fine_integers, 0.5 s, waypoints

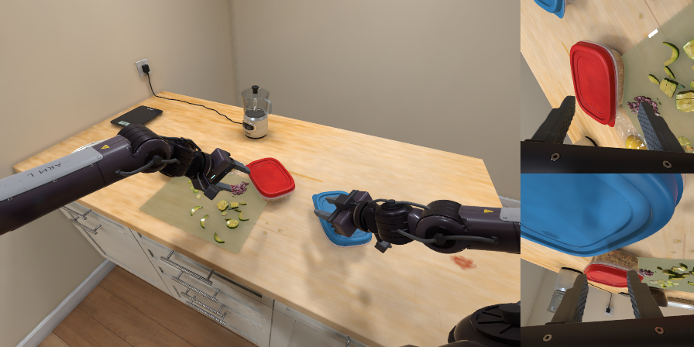R 462 -341 105, 79 14 -59, -37 89 -28, 42. L 604 -129 154, 23 -66 -71, 6 74 -67, 69. Camera 133 -30 596, 70 -26 -66, -34 -94 0
46216,-34134,10495,-5843,21288,-981,4244,60428,-12940,15355,-443,27004,-10560,6894

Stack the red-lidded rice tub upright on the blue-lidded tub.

53735,-35332,10531,-12802,17780,-2283,4244,64208,-14294,12947,-1698,26045,-11546,4204
